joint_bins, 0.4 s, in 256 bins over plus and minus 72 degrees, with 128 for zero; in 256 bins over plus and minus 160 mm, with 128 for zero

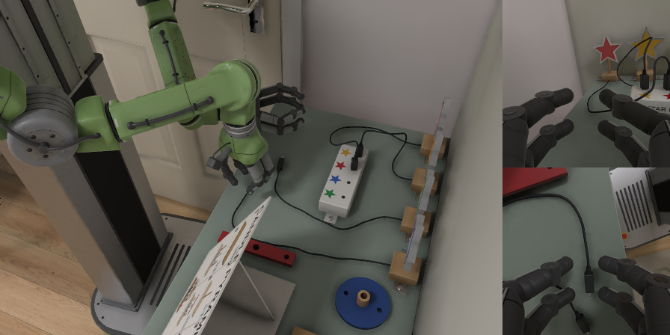R joints -35 -40 61 73 144 113 20, 317 -27 54, 0 1 -100, -93 37 0, 25, tips 18 -20 147, 18 20 147, -18 20 147, -18 -20 147. L joints -55 -40 21 73 56 86 1, 380 182 79, 96 27 -6, 26 -95 -18, 25, tips 19 20 146, 18 -21 146, -18 -21 147, -18 21 147. Torso joints 814. Base. Camera 545 -598 782, -24 62 -75, 96 28 -7

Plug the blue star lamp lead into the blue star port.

128 130 126 127 130 125 127 50 128 128 128 128 128 128 128 128 128 128 128 128 128 128 128 128 128 128 128 51 128 128 128 128 128 128 128 128 128 128 128 128 128 128 128 128
